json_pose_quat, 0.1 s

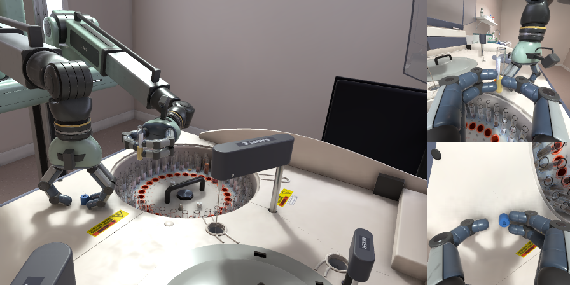R 659 -330 -1, 0 0 -100, 82 58 0, 29, tips 0 -24 129, 12 23 130, -12 22 130. L 708 -214 91, 26 -97 0, -97 -26 0, 4, tips 0 12 130, 12 -9 131, -12 -9 131. Camera 1134 -692 388, -43 81 -40, 86 50 8
{"right": {"position": [0.659, -0.330, -0.001], "rotation": [0.001, -0.459, -0.888, 0.002], "gripper": 0.029, "thumb": [0.000, -0.024, 0.129], "index": [0.012, 0.023, 0.130], "middle": [-0.012, 0.022, 0.130]}, "left": {"position": [0.708, -0.214, 0.091], "rotation": [0.431, 0.561, -0.431, 0.560], "gripper": 0.004, "thumb": [0.000, 0.012, 0.130], "index": [0.012, -0.009, 0.131], "middle": [-0.012, -0.009, 0.131]}}

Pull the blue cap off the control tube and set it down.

{"right": {"position": [0.662, -0.328, 0.004], "gripper": 0.030, "index": [0.012, 0.023, 0.131], "middle": [-0.012, 0.023, 0.131]}, "left": {"gripper": 0.000, "thumb": [0.000, -0.004, 0.119], "index": [0.012, 0.004, 0.123], "middle": [-0.012, 0.004, 0.123]}}
